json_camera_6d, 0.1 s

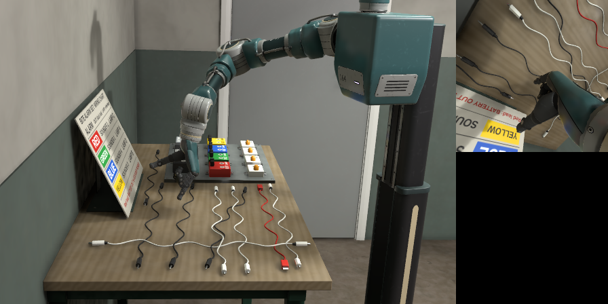R -170 81 1513, -78 63 8, 63 76 17, 72, tips 15 -12 123, 15 106 124, 6 44 75, -10 41 66, -21 39 60. Base. Camera 591, 3 -96 -29
{"arm": {"position": [-0.170, 0.081, 1.513], "rotation": [-0.049, -0.182, 0.982, 0.629, 0.758, 0.172], "gripper": 0.072, "thumb": [0.015, -0.012, 0.123], "index": [0.015, 0.106, 0.124], "middle": [0.006, 0.044, 0.075], "ring": [-0.010, 0.041, 0.066], "little": [-0.021, 0.039, 0.060]}, "base": [0.000, 0.000, 0.000]}

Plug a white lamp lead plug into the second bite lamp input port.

{"arm": {"position": [-0.141, 0.083, 1.554], "rotation": [0.048, -0.352, 0.935, 0.772, 0.607, 0.189], "gripper": 0.071, "thumb": [0.015, -0.012, 0.123], "index": [0.016, 0.106, 0.124], "middle": [0.006, 0.043, 0.075], "ring": [-0.010, 0.041, 0.066], "little": [-0.021, 0.039, 0.060]}, "base": [0.000, 0.000, 0.000]}
